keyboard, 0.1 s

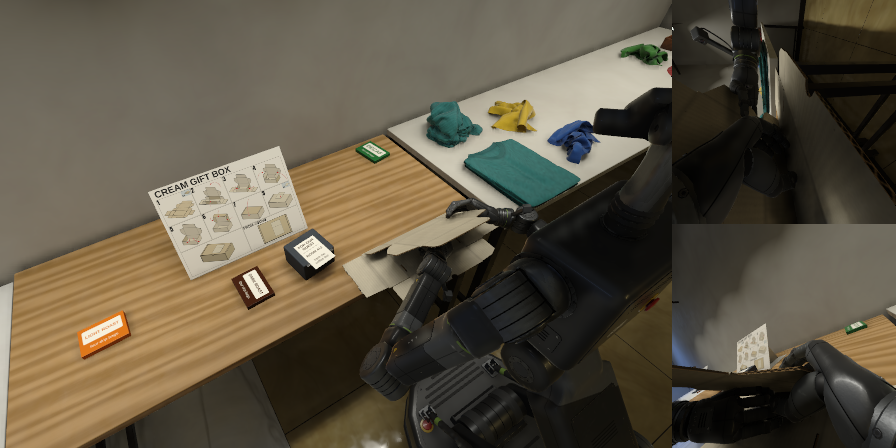R 344 849 823, -89 21 -41, -46 -39 80, 37, tips 15 21 124, 21 73 125, 4 72 125, -13 72 121, -28 76 109. L 262 926 778, -32 62 72, -86 13 -50, 36, tips 13 -22 124, 22 -73 126, 4 -72 125, -12 -73 122, -28 -75 109. Base. Camera 943, -3 72 69, 100 4 0

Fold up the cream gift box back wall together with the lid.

R> a3 r5 w6 k3 little 1 -2 1 L> z2
